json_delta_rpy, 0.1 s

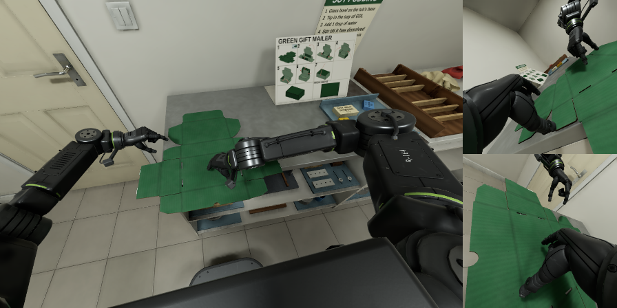R 428 -36 29, 0 1 -100, 72 69 0, 61, tips 13 -11 103, 13 89 104, 5 37 62, -8 34 56, -18 33 50. L 590 167 57, 11 -60 -80, -14 78 -61, 40, tips 13 -3 105, 13 -75 105, 5 -37 62, -8 -34 56, -18 -33 50. Base. Head -12 52. Camera 128 -15 534, 60 -13 -79, -21 -98 0

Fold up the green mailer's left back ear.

{"left": {"position": {"x": 0.8, "y": -0.1, "z": -0.3}, "rotation": {"roll": -1.0, "pitch": -0.2, "yaw": 0.4}, "grip": 0.49}}
